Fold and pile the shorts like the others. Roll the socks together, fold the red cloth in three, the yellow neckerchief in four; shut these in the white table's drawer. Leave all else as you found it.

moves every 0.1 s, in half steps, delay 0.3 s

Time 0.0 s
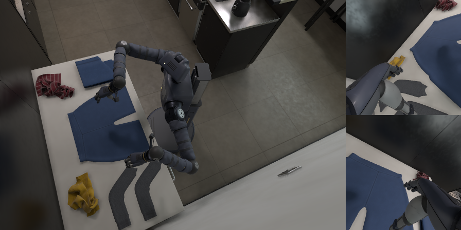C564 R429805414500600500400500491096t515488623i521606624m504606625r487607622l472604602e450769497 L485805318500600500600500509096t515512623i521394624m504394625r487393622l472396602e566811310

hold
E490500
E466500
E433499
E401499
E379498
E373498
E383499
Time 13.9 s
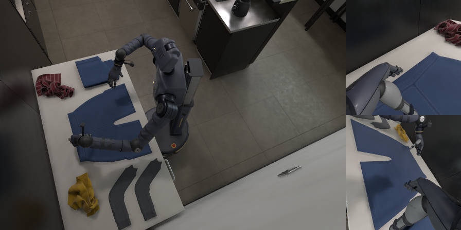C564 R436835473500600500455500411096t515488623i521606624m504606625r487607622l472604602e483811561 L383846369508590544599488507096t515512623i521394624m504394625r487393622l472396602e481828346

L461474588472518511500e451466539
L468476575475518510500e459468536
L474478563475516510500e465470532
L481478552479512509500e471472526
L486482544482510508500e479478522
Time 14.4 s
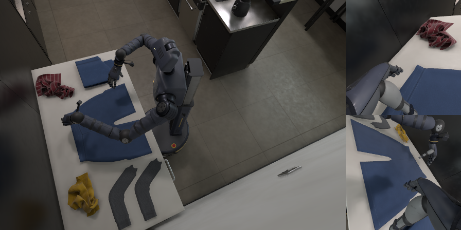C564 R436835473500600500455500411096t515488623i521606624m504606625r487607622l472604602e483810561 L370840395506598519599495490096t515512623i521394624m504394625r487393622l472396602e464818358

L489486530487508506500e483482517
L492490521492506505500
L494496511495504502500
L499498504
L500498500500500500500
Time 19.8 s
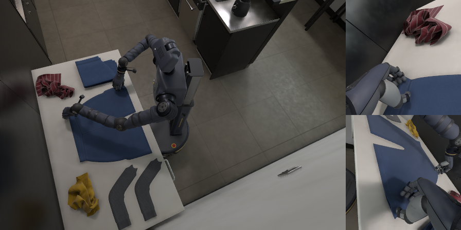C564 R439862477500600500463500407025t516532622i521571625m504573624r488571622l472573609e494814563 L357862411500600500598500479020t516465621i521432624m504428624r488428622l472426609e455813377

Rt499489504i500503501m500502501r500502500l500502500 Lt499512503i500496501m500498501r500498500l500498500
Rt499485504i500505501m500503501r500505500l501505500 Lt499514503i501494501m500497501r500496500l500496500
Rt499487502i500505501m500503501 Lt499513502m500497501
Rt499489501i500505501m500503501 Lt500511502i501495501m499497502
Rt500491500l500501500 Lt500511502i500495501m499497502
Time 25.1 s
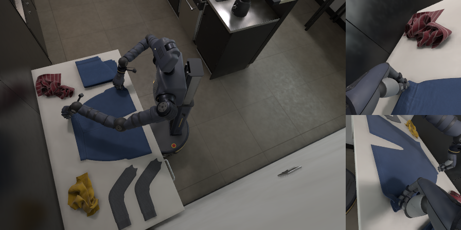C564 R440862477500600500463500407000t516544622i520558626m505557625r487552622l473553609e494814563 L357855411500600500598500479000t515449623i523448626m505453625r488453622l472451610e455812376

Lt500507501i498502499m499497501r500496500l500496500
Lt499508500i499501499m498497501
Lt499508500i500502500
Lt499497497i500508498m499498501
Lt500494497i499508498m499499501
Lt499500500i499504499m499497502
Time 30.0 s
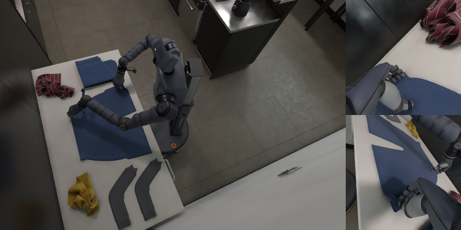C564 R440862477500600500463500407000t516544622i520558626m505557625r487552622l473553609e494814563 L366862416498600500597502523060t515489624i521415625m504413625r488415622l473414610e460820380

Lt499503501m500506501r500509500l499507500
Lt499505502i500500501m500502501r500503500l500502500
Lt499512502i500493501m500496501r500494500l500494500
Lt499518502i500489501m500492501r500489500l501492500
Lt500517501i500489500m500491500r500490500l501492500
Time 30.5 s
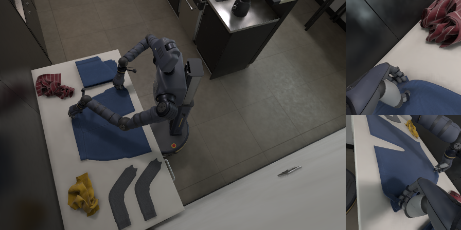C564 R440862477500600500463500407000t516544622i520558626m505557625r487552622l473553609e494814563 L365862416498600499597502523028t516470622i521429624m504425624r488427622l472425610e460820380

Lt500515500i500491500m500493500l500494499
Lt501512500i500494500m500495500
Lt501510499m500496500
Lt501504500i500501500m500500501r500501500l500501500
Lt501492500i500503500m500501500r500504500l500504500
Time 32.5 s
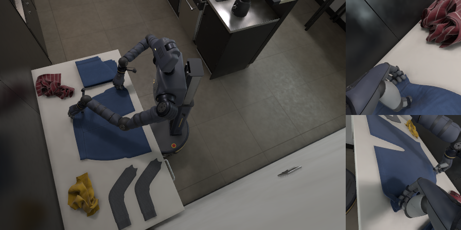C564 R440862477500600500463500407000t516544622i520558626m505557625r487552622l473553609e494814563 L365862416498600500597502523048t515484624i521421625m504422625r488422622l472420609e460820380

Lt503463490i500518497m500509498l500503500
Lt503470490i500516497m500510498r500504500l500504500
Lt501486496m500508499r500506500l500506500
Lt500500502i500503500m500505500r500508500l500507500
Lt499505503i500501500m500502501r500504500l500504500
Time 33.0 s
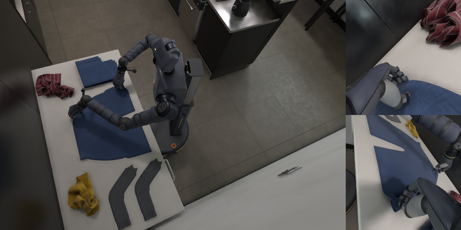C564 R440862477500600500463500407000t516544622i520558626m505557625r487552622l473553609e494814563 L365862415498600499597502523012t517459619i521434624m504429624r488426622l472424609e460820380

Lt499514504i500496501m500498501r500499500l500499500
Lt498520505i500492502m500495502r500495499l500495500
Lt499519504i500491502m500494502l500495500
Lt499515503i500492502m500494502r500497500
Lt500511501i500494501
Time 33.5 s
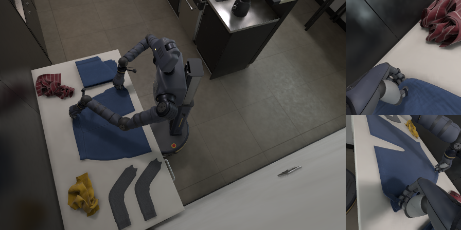C564 R440862477500600500463500407000t516544622i520558626m505557625r487552622l473553609e494814563 L366862416498600499597502523010t516460621i521437623m504434624r488432622l472431609e460820380

Lm500497501
Lt500504500i500499500m500499500r500502500l500502500
Lt500495500i500503500m500501500r500506500l500506500
Lt501483497i500509498m500504499
Lt502472493i500514497m500507498
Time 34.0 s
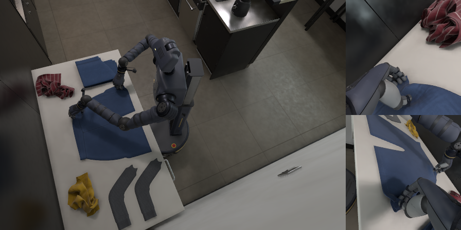C564 R440862477500600500463500407000t516544622i520558626m505557625r487552622l473553609e494814563 L366862416498600500597502523039t515481624i521427626m504428625r488428622l472426609e460820380

Lt503468488i499517495m500509497r500502500l500502500
Lt502480492m500507498r500503500l500503500
Lt501494499i500506499m500505500r500504500l500504500
Lt501497500i500505499m500503500r500504500
Li500506499m500503500r500504500l500503500
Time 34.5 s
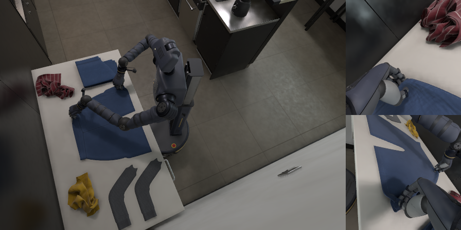C564 R440862477500600500463500407000t516544622i520558626m505557625r487552622l473553609e494814563 L366862415498600499597502523004t516456619i520439623m504435623r488434622l472432609e460820380

Lt500497500m500503500r500504500l500504500
Lt500497500i500505499
Lt501491497i500508498m500504499r500503500
Lt501489496i500509498m500505499l501502500
Lt502482492i499513496m500507498
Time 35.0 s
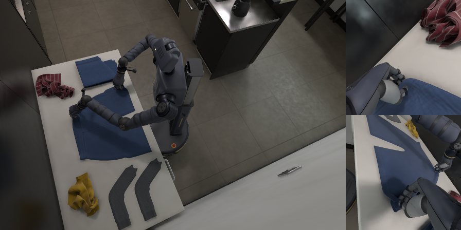C564 R440862477500600500463500407000t516544622i520558626m505557625r487552622l473553609e494814563 L366862415498600499597502523003t516457621i521440624m504438624r487440622l472438609e460820380

Lt502480490i499515495m500508498r500502499l500502500
Lt503474486i499518493m501510497r500503499l500502500
Lt504472484i500520491m501510496
Lt504469482i500522490m501511495r500503500l500502500
Lm500511495
Lt504469481i498523490r500502500
Lt505469481m501510496l500501500
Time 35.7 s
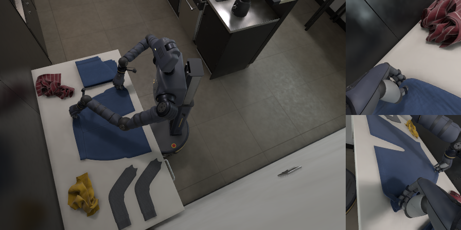C564 R440862477500600500463500407000t516544622i520558626m505557625r487552622l473553609e494814563 L366862415498600499597502523001t517456621i523441625m505441624r487444621l473442609e460820380

Lr500502500
Lt502468481m501511496l500501500
Li495524489l500501500
Lr500501500l500501500
Lt502468480m500512495r500501500l500501500
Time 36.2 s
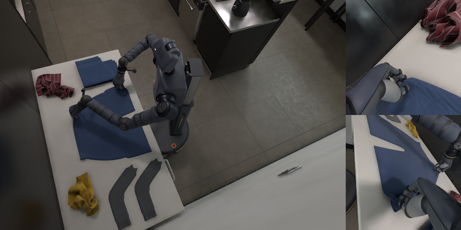C564 R440862477500600500463500407000t516544622i520558626m505557625r487552622l473553609e494814563 L366862415498600499597502523000t520456621i525441625m505442624r487446622l472444609e460820380

Lt503468480i499526489
hold
Lr500501500l500501500
Li500526488
R500500500 L501502498
R501492498 L501496498
R503480493 L500488496t502467480
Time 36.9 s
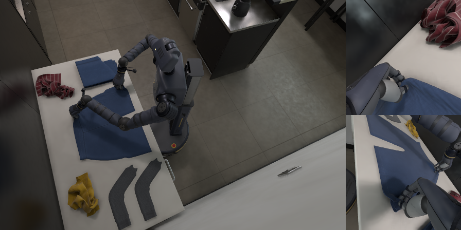C564 R440862477500600500463500407000t516544622i520558626m505557625r487552622l473553609e494814563 L366862416498600499597502522000t518455621i519440626m505443625r487447622l472446609e460820380

R504470489 L501480496i497526488r500501499
R506460483 L502472494m500512494
R510456478 L503470492i497527488r500501500l500501500
R512454473 L504472489
R513458471 L504474489
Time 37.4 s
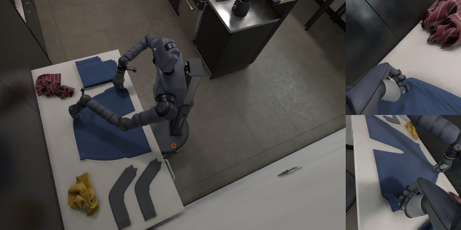C564 R440857475500600500462500407000t516544622i520558626m505556625r487552622l473553609e493814563 L366859415498600500597502523000t519455621i522440626m505443625r487448622l472446609e460820379

R513458466 L507476488t502467479r500501500
R513460464500498500500 L507478486m500513494
R514460462 L508480484
R514462463 L508480484
R514462463 L508480484t502466479i498528487
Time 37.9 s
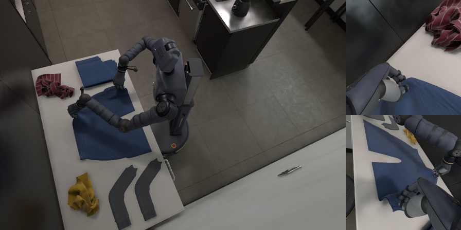C564 R443846467500600500462500407000t516544622i520558626m505556625r487551622l473553609e487816559 L367852412498600499597502523000t519455622i522440626m505443625r487449622l472447609e460819377

R514462463 L509478482e500496477
R514462463 L510476480502500501500
R514462463 L508474478506502502500
R514460463 L510474474508502501500r500501500l500501500
R514460463 L512472473510502502500
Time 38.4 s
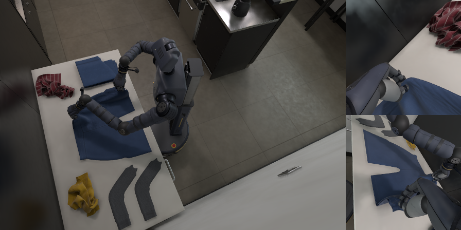C564 R447834457500600500463500407000t516544622i520558626m505556625r487551622l473553609e475820548 L370845407498600500597502523000t519455622i521440626m504444625r487449622l472447609e461819370

R514462463 L512472473509502503500
R514462463 L513474471509502503500
R514464463 L514474469511502504500
R514464463 L512474468511502504500
R513466460 L512476468511502504500
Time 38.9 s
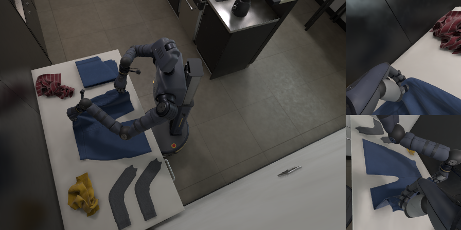C564 R451824447500600500463500407000t516544622i520558626m505556625r487551622l473553609e462821535 L373838400495600508598503521000t519455622i521440626m504444625r487450622l472448609e464821363

R513466458 L514478469512502502500
R513468458 L514478467511502504500
R515468459e458464452 L515480465511502504500
R514470456e454448462 L518482464511504504500
R514470456e456444462 L516480461512504507500
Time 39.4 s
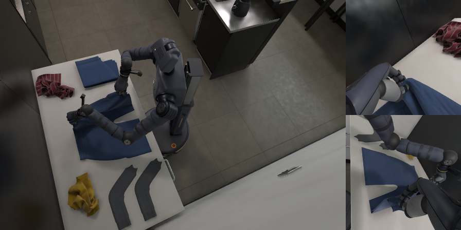C564 R454815436500600500463500407000t516544622i520558626m505556625r487551622l473553609e451817519 L376832392492598519598505519000t519455622i521440626m504444625r487450622l472448609e469822355

R513474460e468458460 L516482463511502506500
R510478467 L514486469509502503500
R507486475 L510490478507502503500
R504490482e490480481 L506492483505500504500
R503494491e491480495
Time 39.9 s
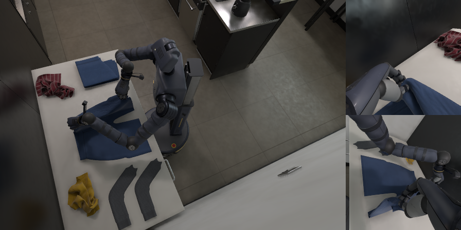C564 R457808426500600500463500407000t516544622i520558626m505556625r487551622l473553609e442807510 L380827384488595528598507518000t519455622i521440626m504444625r487450622l472448609e474823348

R503496497500500500500
hold
L500500500
hold
hold
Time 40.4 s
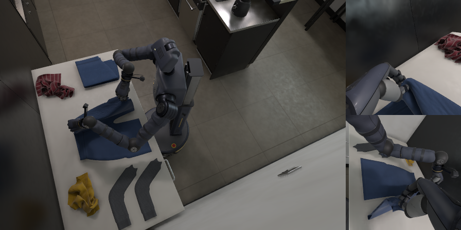C564 R458806422500600500463500407000t516544622i520558626m505556625r487551622l473553609e440803506 L381826381486594531598509518000t519455622i521440626m504444625r487450622l472448609e477824346

hold
hold
hold
hold
R500500500
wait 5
R501498496 L505500493502500501500
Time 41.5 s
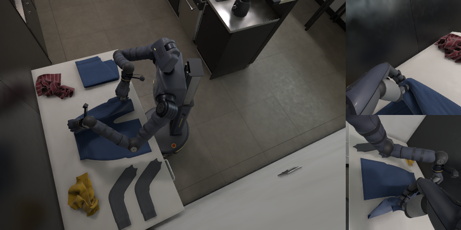C564 R458806422500600500463500407000t516544622i520558626m505556625r487551622l473553609e440803506 L381826381486594531598509518000t519455622i521440626m504444625r487450622l472448609e477824346

R504496489 L507500486504500501500
R505496481e494488483 L509502476507500503500
R506496477e489478483 L512504468509498503500
R507496470e485468482 L515506461510498502500
R508494467e484460481 L519508456512498502500
R508496467e485458482 L517512453513498505500
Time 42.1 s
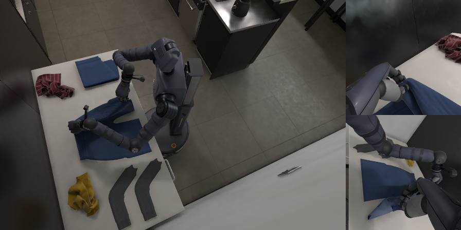C564 R459806420500600500463500407000t516544622i520558626m505556625r487551622l473553609e439802504 L382827378485593534598509518000t519455622i521440626m504444625r487450622l472448609e479825344

R507498469e491472478 L517514453513498505500
R505502470 L517516455513498505500
R504504472 L516518457513496505500
R504510472 L515522459515498506500
R502516471500498500500 L515524459516498504500
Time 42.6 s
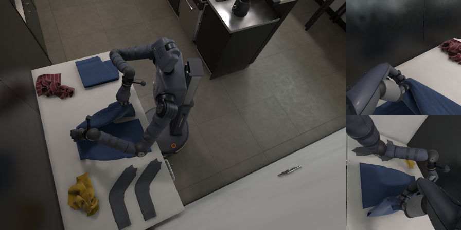C564 R461805412500600500463500407000t516544622i520558626m505556625r487551622l473553609e436793498 L386829367482588543597510521000t519455622i521440626m504444625r487450622l472448609e489827338

R502522473 L515528459514498503500
R501524475500496500500 L515530461513498505500
R500526477 L515532461515498506500
R500528477500496500500 L514534463516498504500
R503526475 L513536464516498504500
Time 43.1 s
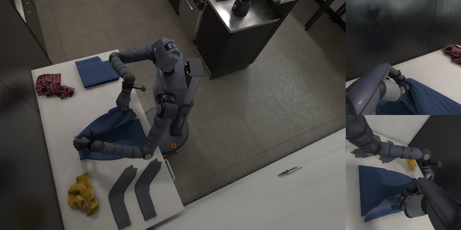C564 R461809403500600500464500407000t516544622i520558626m505556625r487551622l473553609e436794491 L390836355477580555596511525000t519455622i521440626m504444625r487450622l472448609e500831335

R502524477498496499500 L513536466515498506500
R499522478497496501500 L513536466515496506500
R499524478499496502500 L512536468514496503500
R501520481500496500500 L510534474514498503500
R501518485500496500500 L508528478512500502500
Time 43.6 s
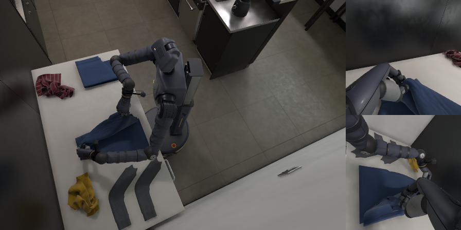C564 R461816397500600500467500405000t516544622i520558626m505556625r487551622l473553609e438798488 L394845346472570565595512528000t519455622i521440626m504444625r487450622l472448609e507834336

R500512489500496500500 L506522483508500501500
R500508494 L503514491506498502500
R501504498 L501508496
hold
hold
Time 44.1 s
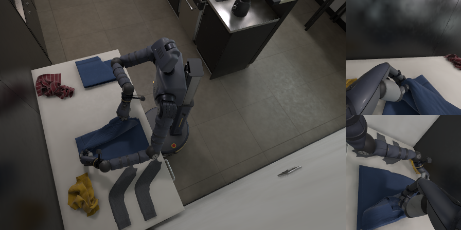C564 R461821393500600500471500404000t516544622i520558626m505556625r487551622l473553609e439800486 L396852340470563572595511531000t519455622i521440626m504444625r487450622l472448609e508835338

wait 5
Lt501474485i499524490m500510495r500498500l500498500
Lt498492497i500512496m500503498r500494500l500494500
Lt497508502i501503499m500498500r500492500l500493500
Lt497511503i501502499m500497500r500493500l499493500
Lt496511502l500495500
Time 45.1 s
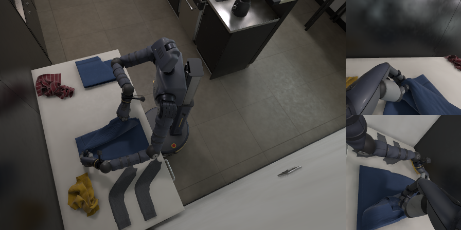C564 R461821393500600500471500404000t516544622i520558626m505556625r487551622l473553609e439800486 L396853339469562572594511531000t518455622i520439626m504444625r487449622l472447609e508835338

Lt497509501i500499499m500497500r500496500l501496500
Lt499505500i500497500l501497500
Lt500501500
Lr500499500
Lt501500500i500497500m500497500r500497500l500497500
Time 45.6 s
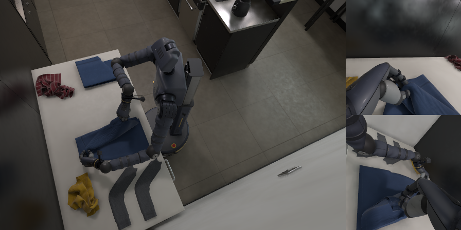C564 R461821393500600500471500404000t516544622i520558626m505556625r487551622l473553609e439800486 L396853339469562572594511532013t514469625i521441625m504440625r487440622l472438609e508835338

L501500498
Lt500501500
hold
Lt500503500i500498500m500498500r500497500l500498500
hold
Li500498500l500498500
Lm500499500
